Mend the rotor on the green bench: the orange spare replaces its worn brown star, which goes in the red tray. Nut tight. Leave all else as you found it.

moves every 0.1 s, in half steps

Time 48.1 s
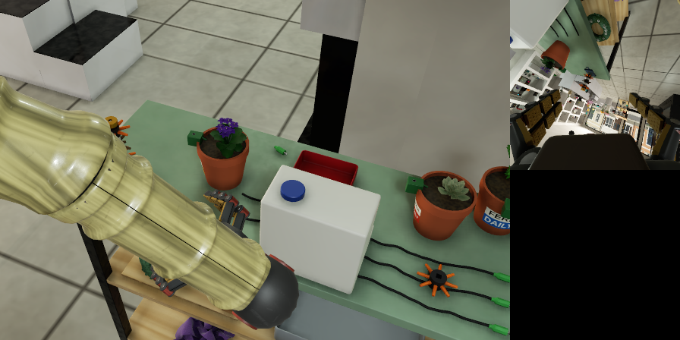C545 R473665377456554572438539432132e436550314

R497496499
B503499500
B510497500
B519494500
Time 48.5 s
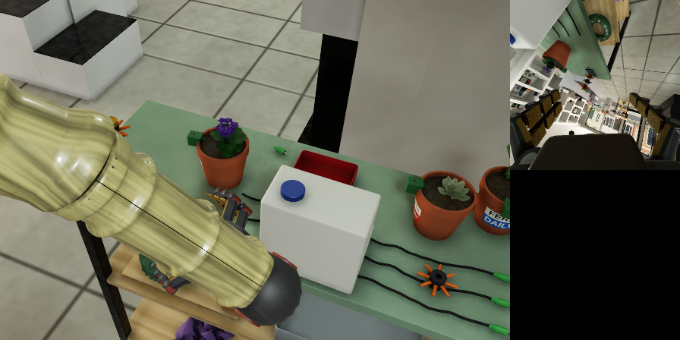C545 R475665379456554572437539433132e438550315

B527492500
B533490499
B537489499
B537488500
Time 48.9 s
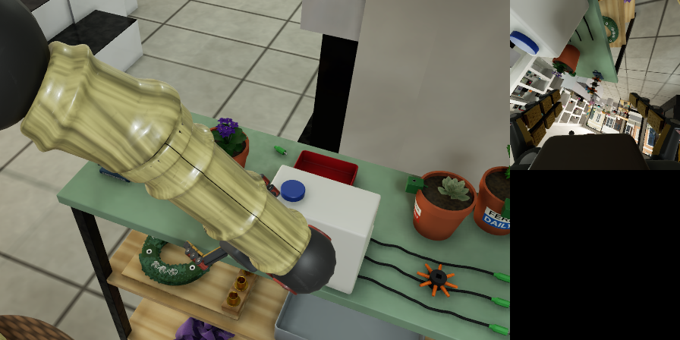C545 R487666390456554572437539432132e448550325

B534489500
B528491499
B521494499
R492496496 B512497500
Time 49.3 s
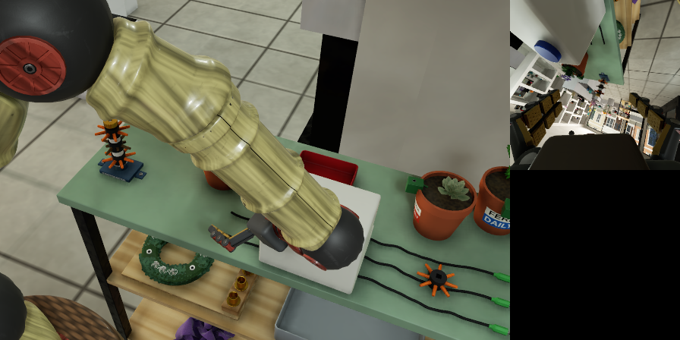C545 R495665397456554572437539433132e457549333

hold
hold
hold
hold
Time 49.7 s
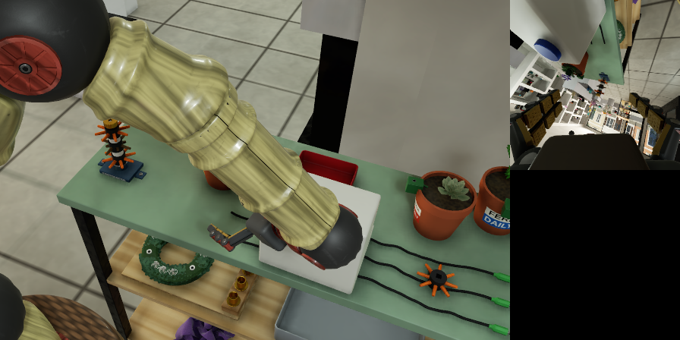C545 R495665397456554572437539433132e458550334

hold
hold
hold
hold
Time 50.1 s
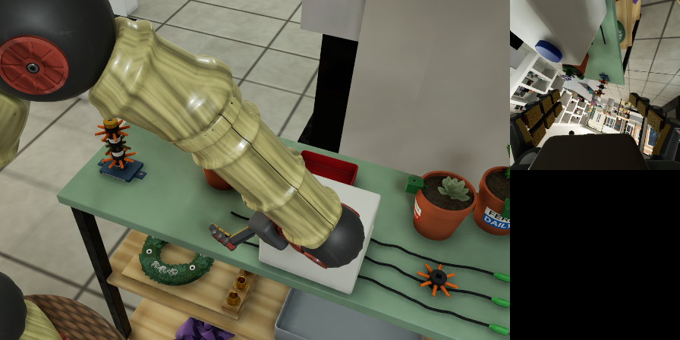C545 R495665398456554572437539433132e458550335

hold
hold
R483498517500500494460
R466500536500502487460
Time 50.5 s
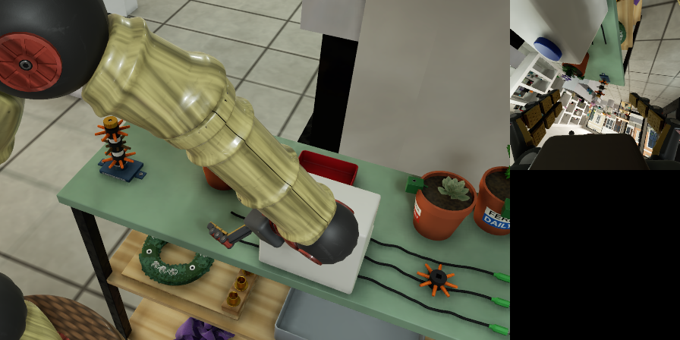C545 R493666400458555572438541433132e457549335

R447500553501502480460
R436500564502504476500
R432500571499504475460
R430502572499504473460
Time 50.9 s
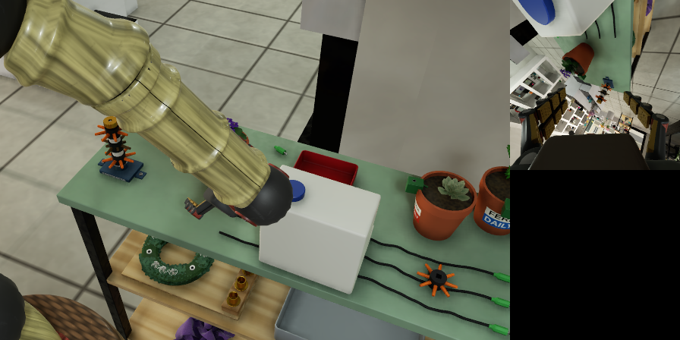C545 R480667415470561573445551434110e442545337

R433502573499502473460
R430502572499502473460
R433500573499502473460
R432500571499502473460
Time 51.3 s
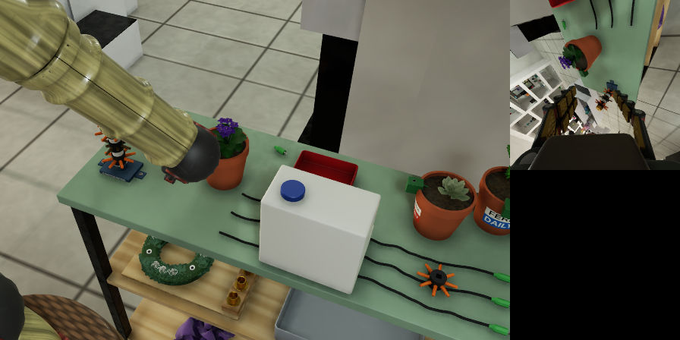C545 R465668431484567572455561434073e426543337

R432500571499502473468
R433500573497502474500
R434498571494500477500
R438498565491496480500
